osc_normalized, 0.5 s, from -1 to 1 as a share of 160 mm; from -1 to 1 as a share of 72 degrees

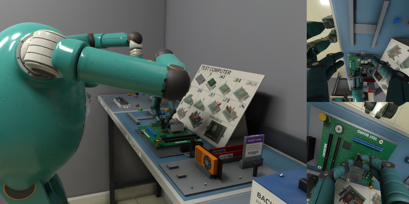R 426 -76 927, 1 -1 -100, -41 91 -1, 16, tips 0 -18 145, 12 15 146, -12 16 146. L 407 166 1013, 0 -38 -93, 100 0 0, 68, tips 0 43 145, 12 -42 147, -12 -42 147. Base. Camera 45 -966 1223, 35 91 -23, 94 -35 2

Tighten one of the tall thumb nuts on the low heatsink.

[0.010, 0.014, 0.001, -0.004, 0.006, 0.788, 0.68, 0.000, 0.000, 0.000, 0.000, 0.014, 0.000, 0.000, 0.000, 0.000, 0.000, 0.000, 0.000, 0.000, 0.000, 0.000, -0.08, 0.000, 0.000, 0.000, 0.000, 0.000, 0.000, 0.000, 0.000, 0.000, 0.000, 0.000, 0.000]
